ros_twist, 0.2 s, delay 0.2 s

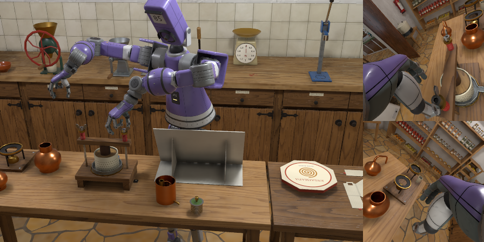R 429 -424 1164, 0 -2 -100, 56 -83 1, 54, tips 15 12 124, 24 81 126, 6 81 125, -10 40 66. L 466 4 1111, -1 -1 -100, -91 42 0, 65, tips 23 -1 124, 24 -81 125, 6 -81 125, -10 -40 66. Base. Camera 1653 1230 1959, -72 -54 -43, -59 81 -2

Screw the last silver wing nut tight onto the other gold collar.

right_twist: {linear: {x: 0.021, y: 0.003, z: -0.005}, angular: {x: 0.00, y: 0.02, z: 0.00}}
right_gripper: {position: 0.054}
right_thumb: {thumb_x: 0.000, thumb_y: 0.000, thumb_z: 0.000}
right_index: {index_x: 0.000, index_y: 0.000, index_z: 0.000}
right_middle: {middle_x: 0.000, middle_y: 0.000, middle_z: 0.000}
right_ring: {ring_x: 0.000, ring_y: 0.000, ring_z: 0.000}
left_twist: {linear: {x: 0.000, y: 0.000, z: 0.000}, angular: {x: 0.00, y: 0.00, z: 0.00}}
left_gripper: {position: 0.049}
left_thumb: {thumb_x: 0.001, thumb_y: -0.018, thumb_z: -0.007}
left_index: {index_x: 0.000, index_y: 0.000, index_z: 0.000}
left_middle: {middle_x: 0.000, middle_y: 0.000, middle_z: 0.000}
left_ring: {ring_x: 0.000, ring_y: 0.000, ring_z: 0.000}
cmd_vel: {linear: {x: 0.000, y: 0.000}, angular: {z: 0.00}}
